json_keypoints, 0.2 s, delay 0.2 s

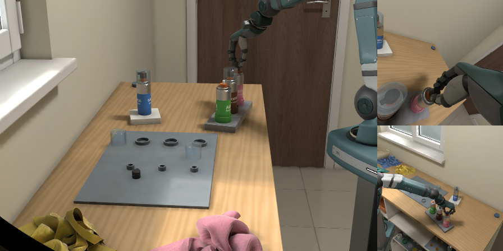R 193 -504 973, 10 0 -100, 9 -100 1, 18, tips 15 29 125, 24 59 126, 7 65 125. Base. Camera 1145 991 1411, -42 -83 -35, -89 46 -1
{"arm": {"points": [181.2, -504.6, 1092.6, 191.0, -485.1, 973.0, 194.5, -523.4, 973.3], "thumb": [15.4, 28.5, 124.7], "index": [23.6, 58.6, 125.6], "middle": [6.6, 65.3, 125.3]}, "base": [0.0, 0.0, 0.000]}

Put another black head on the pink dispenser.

{"arm": {"points": [181.2, -504.7, 1092.3, 190.7, -482.5, 972.7, 194.8, -526.3, 973.0], "thumb": [15.4, 25.0, 124.6], "index": [23.7, 62.4, 125.6], "middle": [6.6, 69.1, 125.3]}, "base": [-0.2, 0.0, 0.000]}
